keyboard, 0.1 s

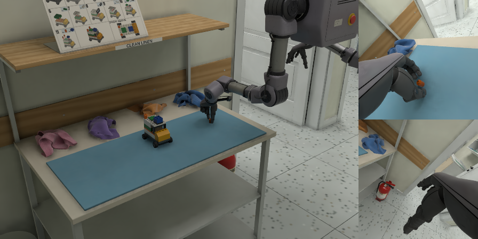R 631 697 2065, 1 100 0, -60 0 80, 96, tips 15 -12 123, 26 105 124, 5 106 125, -16 106 122, -40 102 103. L 152 901 1822, 0 100 0, 11 0 -99, 35, tips 15 -22 124, 23 -72 125, 5 -72 125, -11 -40 66, -27 -37 59. Base. Camera 935, -1 44 90, 100 1 0

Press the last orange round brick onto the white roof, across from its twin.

L> x1
